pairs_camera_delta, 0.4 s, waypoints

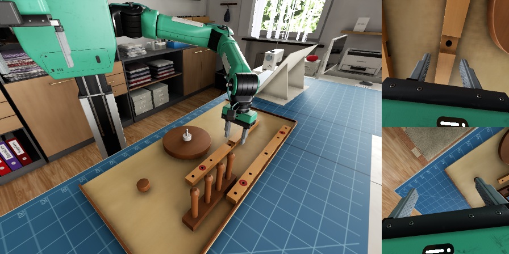R -338 -139 390, 1 84 55, 91 -23 34, 110. L 167 39 671, 0 83 56, -75 -37 55, 56. Base. Camera 440, 0 -84 -55

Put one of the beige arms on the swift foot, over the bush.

R: position x=+0 y=+0 z=+0 | L: position x=+0 y=+8 z=+6 | base forward=+0 left=+0 turn_left=+0.0
